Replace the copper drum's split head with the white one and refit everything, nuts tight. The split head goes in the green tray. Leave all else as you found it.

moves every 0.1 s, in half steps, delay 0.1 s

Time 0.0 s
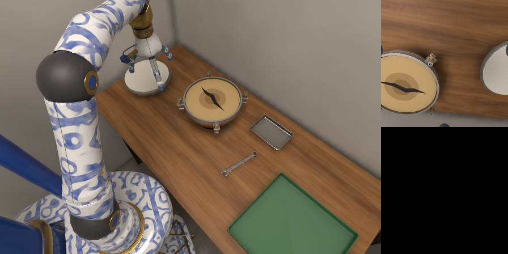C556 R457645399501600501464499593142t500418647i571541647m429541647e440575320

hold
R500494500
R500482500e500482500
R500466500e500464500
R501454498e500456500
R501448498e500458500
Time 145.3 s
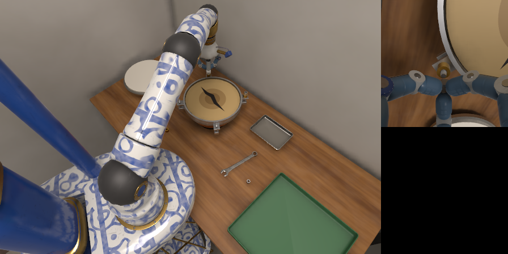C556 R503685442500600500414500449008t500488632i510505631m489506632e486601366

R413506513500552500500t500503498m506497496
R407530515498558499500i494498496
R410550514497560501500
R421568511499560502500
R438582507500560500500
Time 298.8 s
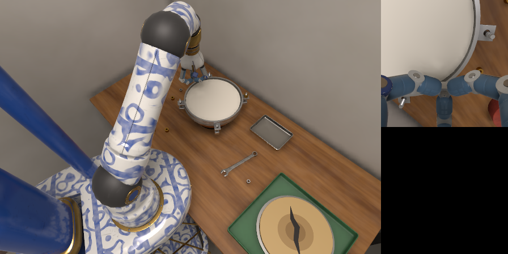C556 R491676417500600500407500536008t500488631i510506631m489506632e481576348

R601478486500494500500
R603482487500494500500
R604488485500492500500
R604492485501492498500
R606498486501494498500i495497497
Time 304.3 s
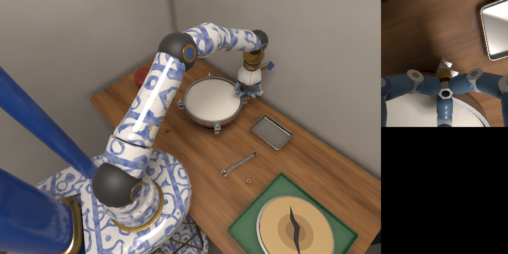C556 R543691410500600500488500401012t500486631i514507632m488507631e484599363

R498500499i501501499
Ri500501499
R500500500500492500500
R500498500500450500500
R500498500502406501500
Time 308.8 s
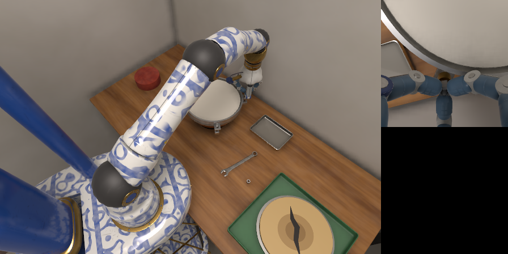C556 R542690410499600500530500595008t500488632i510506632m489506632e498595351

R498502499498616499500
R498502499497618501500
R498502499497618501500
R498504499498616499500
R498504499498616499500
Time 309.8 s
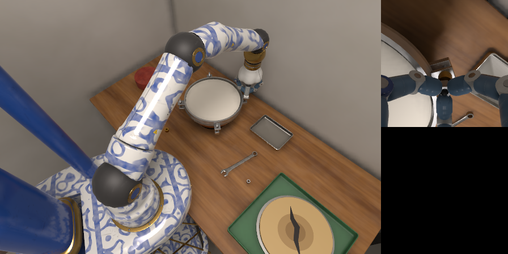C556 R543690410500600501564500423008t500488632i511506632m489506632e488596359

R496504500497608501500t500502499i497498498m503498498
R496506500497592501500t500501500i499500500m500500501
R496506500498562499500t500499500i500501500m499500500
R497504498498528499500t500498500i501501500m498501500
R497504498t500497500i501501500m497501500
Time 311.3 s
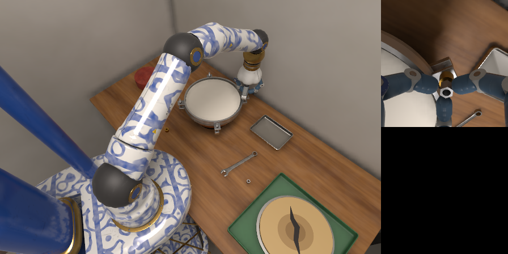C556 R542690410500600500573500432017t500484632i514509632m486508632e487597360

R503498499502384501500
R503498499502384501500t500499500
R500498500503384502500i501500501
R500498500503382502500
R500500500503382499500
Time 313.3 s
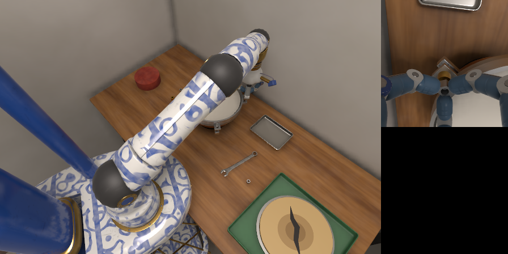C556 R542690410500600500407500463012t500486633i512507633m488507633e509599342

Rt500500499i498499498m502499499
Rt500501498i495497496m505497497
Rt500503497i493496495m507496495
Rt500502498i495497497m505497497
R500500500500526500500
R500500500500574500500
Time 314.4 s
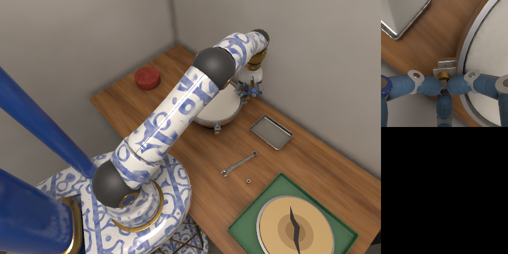C556 R542690410500600500420500560009t500487631i511506632m489506632e505597346

R500500500498618499500
R500502500497618501500
R500502500497618501500
R498502499497616501500
R498502499499618502500
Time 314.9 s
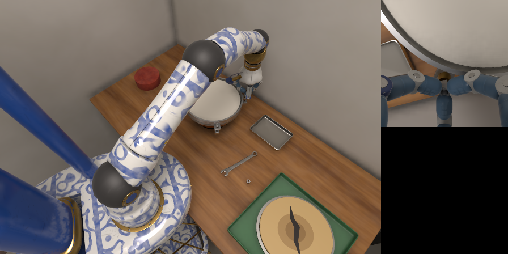C556 R543690410500600500530500595009t500488632i510506632m489506632e498595351

R498502499500618500500
R498502499498616499500
R498502499497616501500
R498502499497618501500
R498504499497616501500e476506521
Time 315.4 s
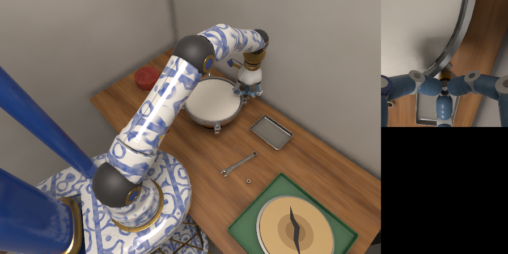C556 R543690410500600500597500525009t500488631i510507632m489506632e494595355

R498504499498618499500
R498504499498618499500
R497504498498618499500
R497504498498616499500
R497504498498616499500
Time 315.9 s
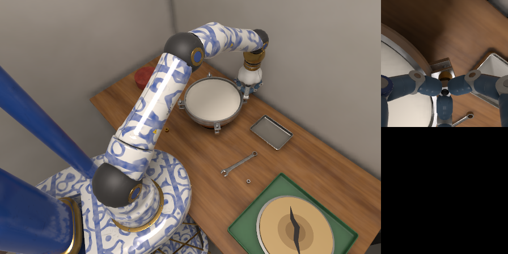C556 R543690410500600500565500424009t500488631i511506632m489506631e488596360

R497504498499608502500t500502499i496498498m503499498
R497504498499592502500t500501500i499500500m500500501
R497504498498564499500t500499500i500501500m499501500
R497504498498526499500t500498500i501501500m498501500
Ri501502500m497501500
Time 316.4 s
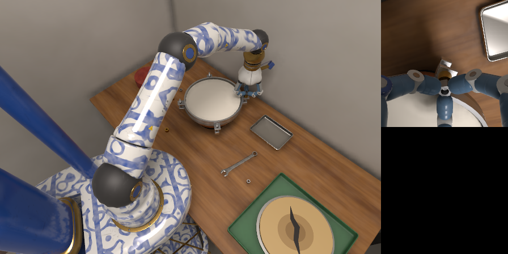C556 R543690410500600500489500401011t500487632i513507633m489507632e484598363

R498502499500500500500t500498499i501502499
hold
hold
R501500498500450500500
R501498498502400501500
R500498500502382501500t500499501i501500501
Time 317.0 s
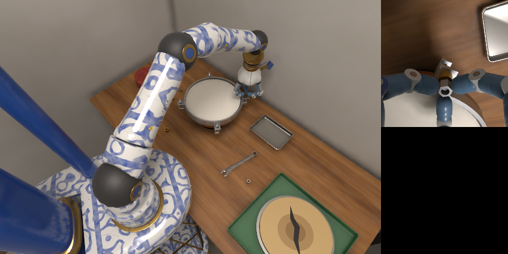C556 R542691409500600500514500401016t500484631i514509632m486508632e485597362

R502498501502382501500m499501500
R500498500502382501500t500499501
R500498500502382501500
R500498500502384501500m500500501
R502498501502384501500
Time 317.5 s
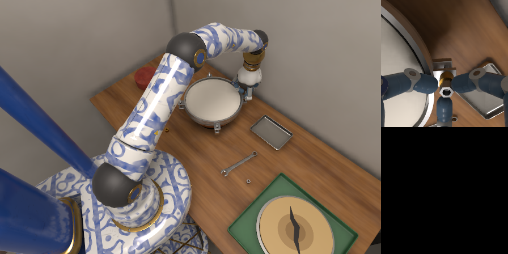C556 R542690409500600500595500470018t500483632i515509633m485509632e491595357

R502498501502382501500
R500500500502382501500
R500500500502384501500
R500498500502384501500
R500498500502384501500e514500488
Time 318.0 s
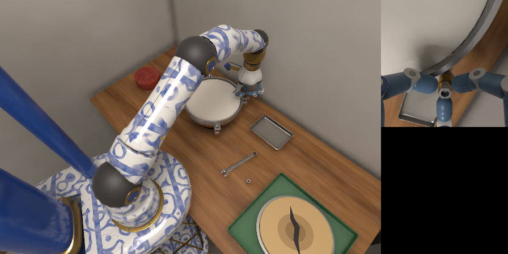C556 R542690410500600500576500565018t500483632i515509633m485508633e495595354

R500500500502384501500
R500500500502382501500
R503500499503382499500
R500498500503384499500
R500498500502382501500
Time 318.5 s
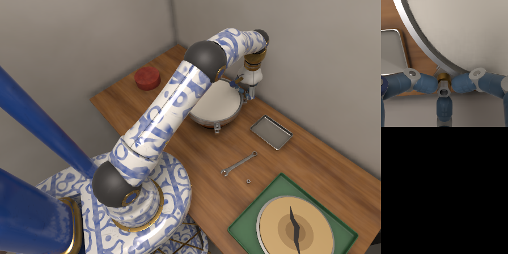C556 R543691410500600500475500597018t500483632i515509633m485508633e500595349

R500498500502384501500
R500500500503384499500
R500500500501382498500
R500500500501386498500t500502501i497498500m503499500
R500498500502402501500t500505501i495497500m505497500
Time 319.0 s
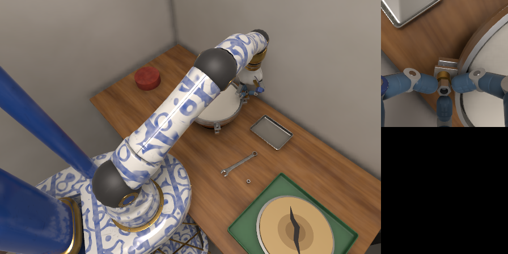C556 R542690410500600500400500507018t500483632i515509633m485508633e507598344

R501498498502424501500
R500500500500456500500t500505500i500500499m505497500
R500500500500484500500t500501498i497498498m502499498
Rt500503497i495497496m505498496
Ri493496495m505497495
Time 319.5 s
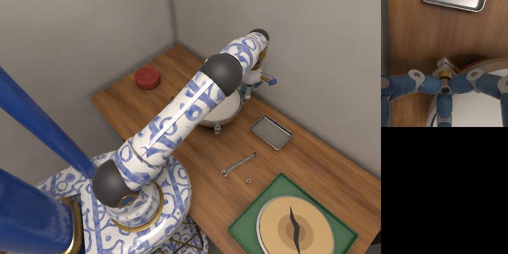C556 R542690410500600500408500460011t500487634i513508633m489506634e508599343

R500500500500510500500i494496496
R500500500500550500500m505498497
R500498500500594500500i495497497
R500500500498614499500t500503498
R500500500497616501500t500504497i494497496m506497496
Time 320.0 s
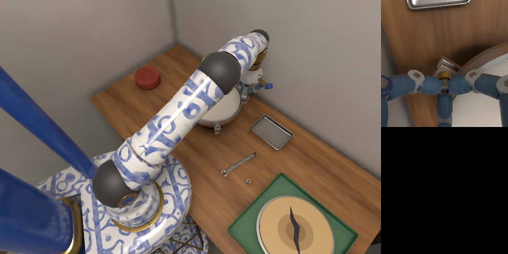C556 R542691410500600500400500508009t500487632i512507632m490506632e506597345

R498500499499618502500i493496496
R498500499498618499500t500505497
R498500499497618501500
R498500499499616502500m507497496
R498500499498616499500
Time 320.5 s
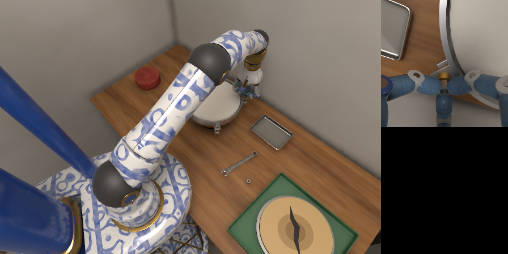C556 R543691410500600500454500589009t500487632i511506632m489506632e502596348

R498500499498616499500
R498500499497618501500
R498502499499618502500
R497502501498618499500
R498502499498616499500
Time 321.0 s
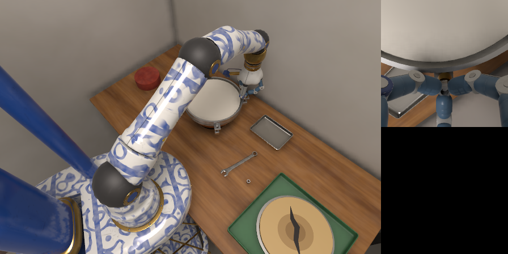C556 R543690410500600501569499573009t500488632i511507632m489506632e495595354

R497502501498616499500
R498502499499618502500
R498502499499618502500
R498502499498618499500
R498502499498616499500
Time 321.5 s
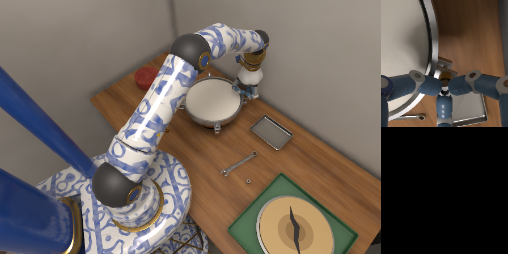C556 R543690409500600500595500469009t500488632i511507632m490506632e490596358

R498502499498616499500
R498504499498618499500
R498504499498614499500t500503498i495496497m505498497
R498504499497600501500t500501499i498499499m502499499
R499504497497580501500t500499500i500501500m499500500e484514516
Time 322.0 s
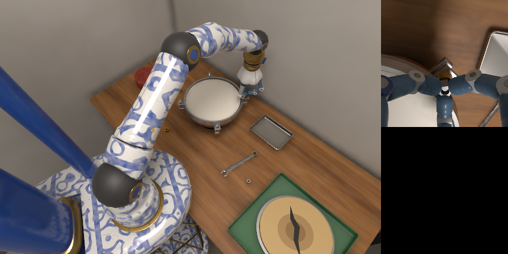C556 R543690410500600500517500401009t500488632i512507632m490506632e485598362

R499504497500546500500t500499500i501501500m499501500
Rt500498500i502501500m498501500
Rt500498500i502501500m498502500
Rt500497500i502502500m497502500
hold
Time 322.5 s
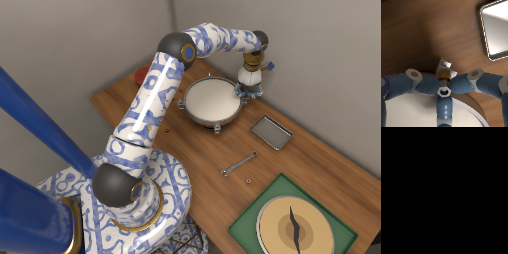C556 R543691409500600501488501401015t500484632i514508633m488507632e483599364

Ri501501500m498501500
R500498500500474500500
R500498500500426500500
R500498500502394501500
R500498500502384501500
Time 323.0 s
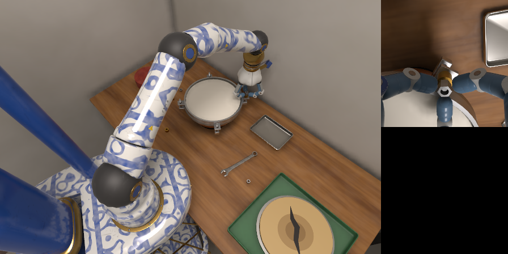C556 R543691409500600500514500401018t500483632i515509633m485509632e484598363

R502498501502384501500
R502500501502384501500
R500500500502384501500
R500498500502382501500
R500498500502382501500
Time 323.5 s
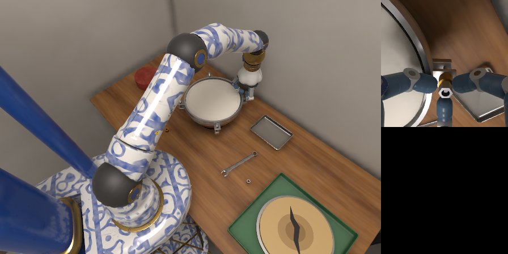C556 R543691409500600500595500469019t500483632i515509633m485509632e490596358

R502498501502384501500
R500498500502384501500
R500498500502382501500
R500498500502382501500
R500500500502384501500
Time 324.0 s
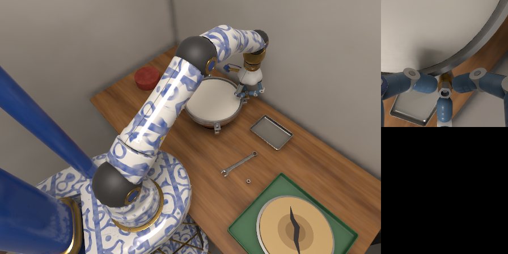C556 R542691410500600500568500573019t500483632i515509633m485509632e496595354

R500500500502384501500
R501498498502384501500
R500498500503382499500
R500500500503382499500
R500500500502382501500
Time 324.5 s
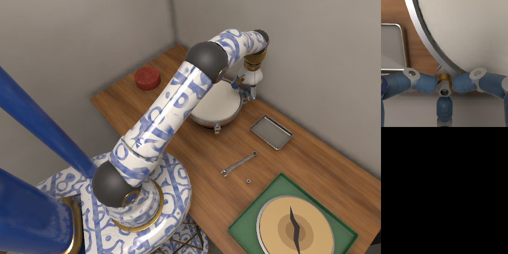C556 R542691410500600500454500589019t500483632i515509633m485509632e502596348

R503498499500382500500
R502498501501380498500
R500500500502382501500
R501500498502394501500t500505500i496497500m504498500
R500500500503408499500
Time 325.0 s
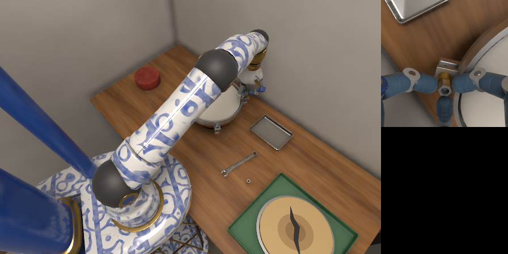C556 R542691410500600500400500508019t500483632i515509633m485509632e507598345

R498500499500438500500t500505500i496497500m504498500
R500498500500472500500t500502500i499500499m499500500
R500500500t500501499i497499498m502498498
Rt500502497i495497496m505497496
hold
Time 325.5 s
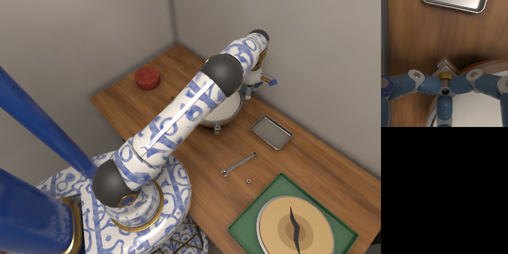C556 R542691410500600500408500460011t500487633i512507633m487507632e509599343

R500498500500528500500t500503498i495497497m505497497
R500498500500576500500
R500498500498606499500
R500500500497616501500t500504498i494497496m506497497
R500500500499618502500
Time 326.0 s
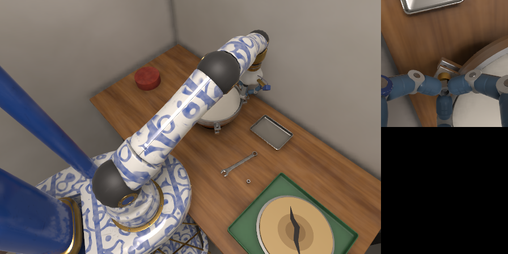C556 R542691410500600500402500519009t500488632i511506632m489506632e506598345

R498498499500618500500i493496496
R498500499498618499500m506497496
R500500500497618501500
R500500500497618501500
R500500500497618501500
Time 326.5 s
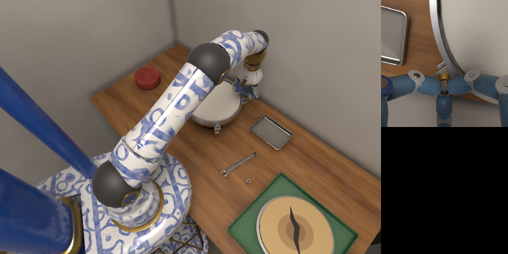C556 R543691410500600500475500597009t500488632i511506632m489506632e500596350

R498500499498616499500
R498502499498616499500
R498502499500616500500
R498502499498616499500
R498502499497616501500
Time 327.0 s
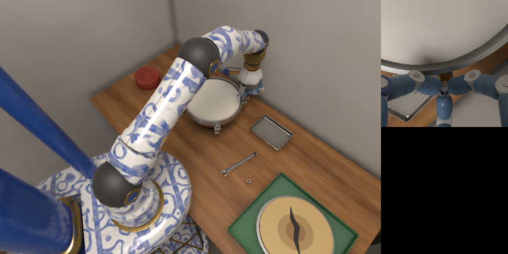C556 R543691410500600500569500573009t500488632i511506632m489506632e496595353

R498502499497618501500
R498502499498616499500
R498502499498616499500
R499502497498618499500e474506520
R499502497498616499500
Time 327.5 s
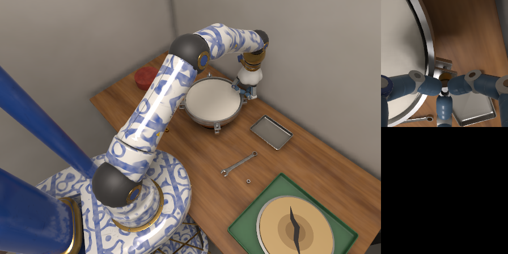C556 R543691410500600500595500469009t500488632i511506632m489506632e491596358

R497504498498618499500
R498504496498618499500
R498504496498608499500
R498504496497596501500
R499504497497570501500t500502499i496498498m503499499
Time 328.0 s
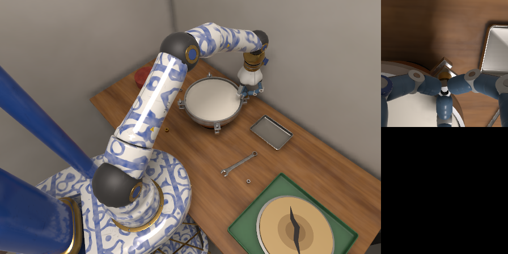C556 R543691410500600500516500401009t500487632i512506632m490506631e485598363

R498504499498530499500t500501500i499500500m500500501
Rt500499500i501501500m499501500
Rt500498500i501501500m498501500
R499504497t500498500i502501500
Rt500497500i502502500m497501500
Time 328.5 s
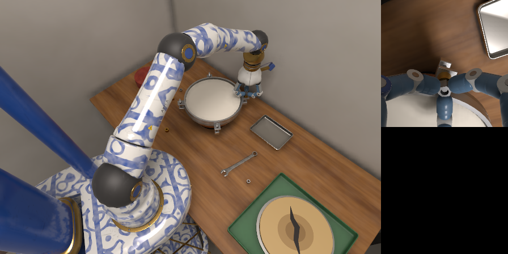C556 R543691409500600500484500401012t500486632i513506633m488507632e483599364

Rt500495500i505504500m496502500
Rt500495500i503503500m496502500
Rt500497500m497502501
hold
hold
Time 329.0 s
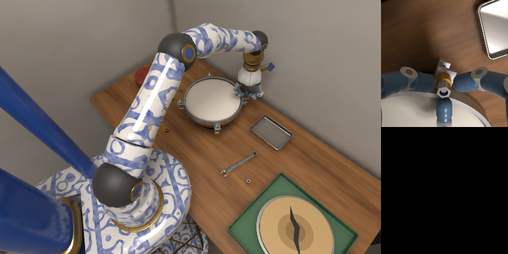C556 R543691409500600500485500401023t500480632i517510633m483509633e483599364

hold
R488474504500492500500i501501500m499501500
R472452509500478500500
R440456518502460501500
R414474528502446501500
R400488531500440500500
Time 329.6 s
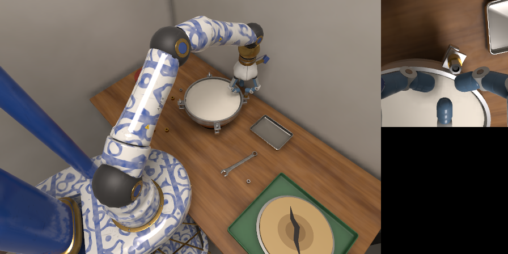C556 R533683412500600501507501400025t500480632i518510633m482510633e476590362

R398494530500438500500
R397500532499436502500
R400504531499438502500
R398508530500438500500
R397512529500438500500
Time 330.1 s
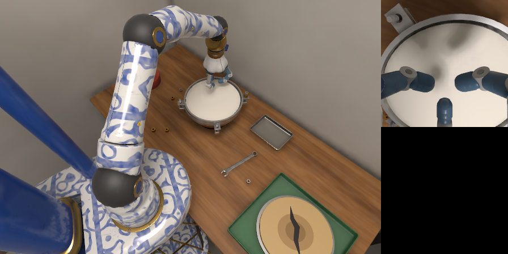C556 R508683420500600500558500418025t500480632i518511633m482510633e466585362

R400516531499438502500
R400522531499438502500
R404528529501440503500
R405536527501438503500
R410548526502438501500
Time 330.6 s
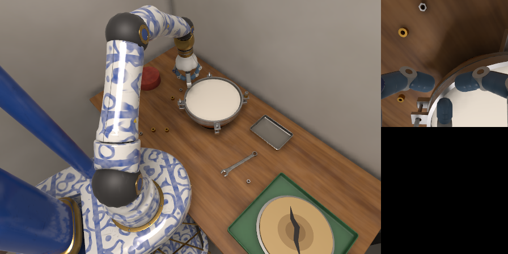C556 R478690430500600500596500471025t500480632i518511633m482510633e454587366

R420560525502440501500
R439576517502442501500
R463586511502450501500
R484576504502472501500
R496560500502490501500
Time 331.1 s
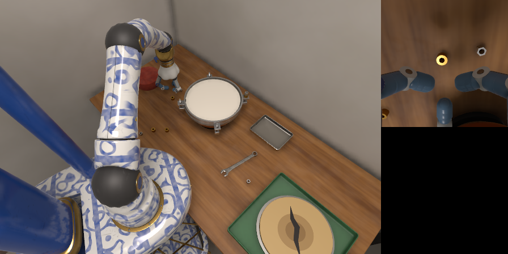C556 R462707435500600500598500520025t500480632i518511633m482510633e451597372

R500530500
hold
R501500498
hold
R501502498
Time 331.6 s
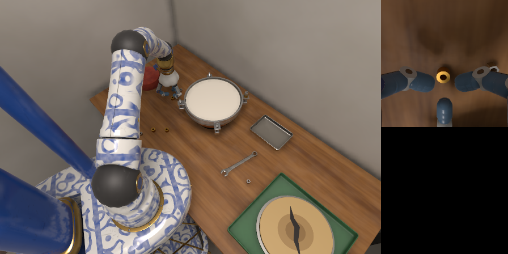C556 R461715435500600500597500525025t500480632i518511633m482510633e452602374

R501518498
R499532497t500503500i497498500m502498500
R498534499t500505500i496497500m504497500
R500526500i496497500m504497500
R501514498t500504500i495497500m505498500
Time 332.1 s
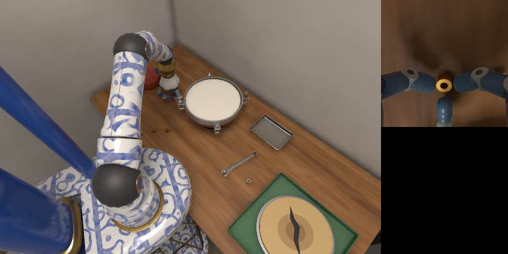C556 R461721435500600500597500525020t500482632i516509633m484509633e452606375

Rt500503501i495498500m505498500
R500500500t500499500i499500499m501500499
Rt500501498i496498496m503498497
R500496500t500504496i493496494m507496494
R502468501500496500500i494496496m506497496
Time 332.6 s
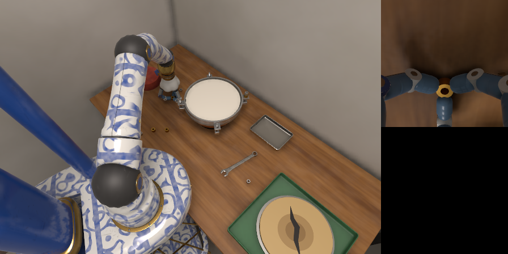C556 R461723435500600500597500525014t500485632i513507632m487507632e452607375

R506434501500492500500t500503498
R513410501499490502500
R523398504499486502500m505497497
R537398508500486500500t500504498i493497496m506497496
R552402510500486500500i492496495m507496495
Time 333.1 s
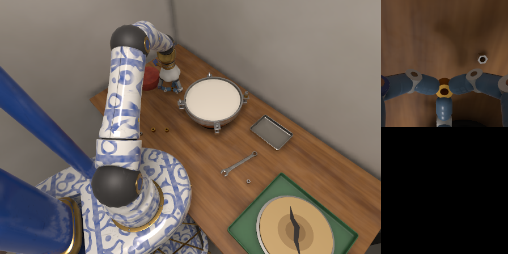C556 R464705435500600500595500532013t500485631i513507632m488507632e454596371

R568414510500484500500t500505497
R581426513498484499500
R591444515497486501500
R600458515499486502500
R606474514500486500500
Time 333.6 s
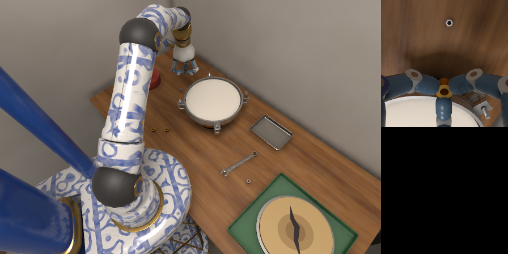C556 R486682439499600500588501547012t500485631i512507632m488506631e467592367

R601490514500486500500
R575510510500488500500
R550524506501492498500
R524518503t500504498i494496496m506497497
Rt500503499i495497497m505498498
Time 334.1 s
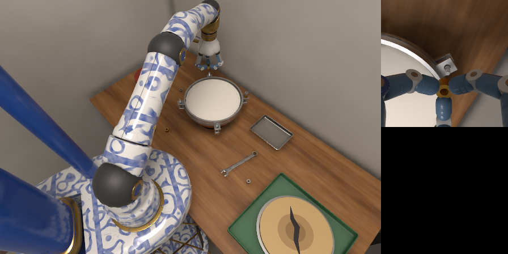C556 R506681442499600500583501556012t500485631i512507632m488506631e477603369

hold
R500500500t500503498
hold
R497510501
R495518501
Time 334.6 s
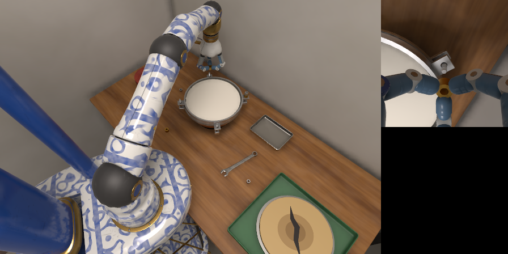C556 R507683442500600500583500556013t500485631i513507632m488507632e477604369

R496522502
R497522501
R498520499
R500516500
R500508500
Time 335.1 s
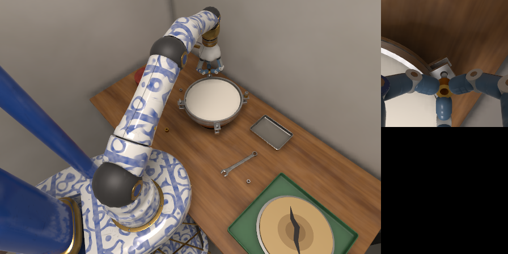C556 R506688442500600500583500556013t500485631i513507632m488507632e477606370

hold
hold
R500508500
R500516500
R498516499
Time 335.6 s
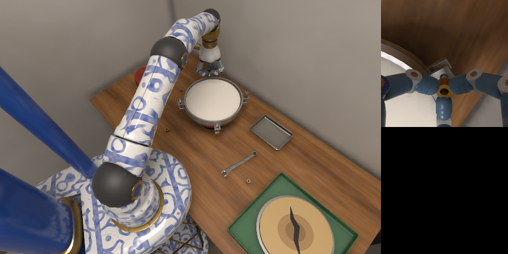C556 R506690442500600500583500556013t500485631i513507632m488507632e477607370

R498514499t500502499i496497498m504498498
Rt500501499i499499499m501499499
R500502500t500499500i501500500m499500500
Rt500499500i501501500m499501500
Rt500498500i501501500m499501500
